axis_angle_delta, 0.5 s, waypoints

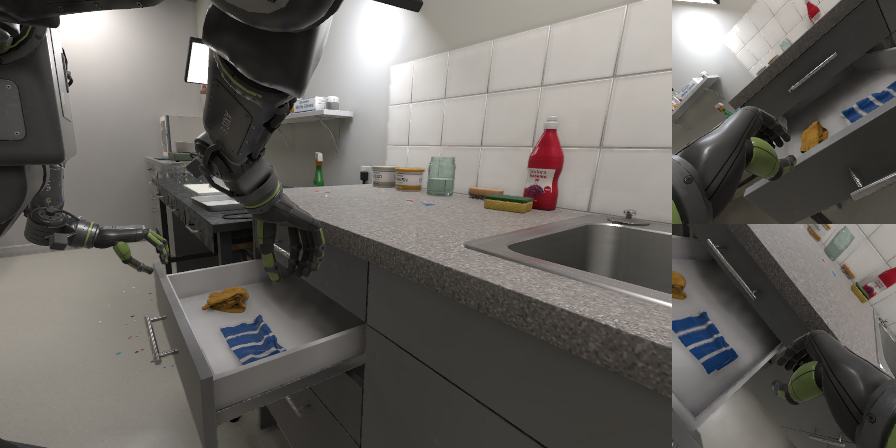R 361 -174 854, 1 0 -100, 94 34 1, 24, tips 15 27 124, 21 66 125, 4 66 125, -12 67 121, -28 68 109. L 213 238 767, 52 -3 -85, -85 4 -52, 22, tips 15 -29 124, 21 -66 125, 4 -65 125, -12 -66 122, -27 -68 109. Base. Camera 134 -647 1052, 55 80 -22, 83 -56 2

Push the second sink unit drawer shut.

right position: 0.0 0.0 0.0; rotation: 0.14 0.98 0.13 0.1; gripper: 2.4; thumb: 0.0 0.0 0.0; index: 0.0 0.1 0.0; middle: 0.0 0.0 0.0; ring: 0.0 0.0 0.0; little: 0.0 0.0 0.0
left position: -4.3 0.0 -5.7; rotation: -0.02 -0.99 0.13 17.2; gripper: 2.2; thumb: 0.0 0.2 0.0; index: 0.0 0.1 0.1; middle: 0.1 -0.1 0.0; ring: 0.0 0.0 0.0; little: 0.0 0.0 0.0
base: 0.0 0.0 0.0
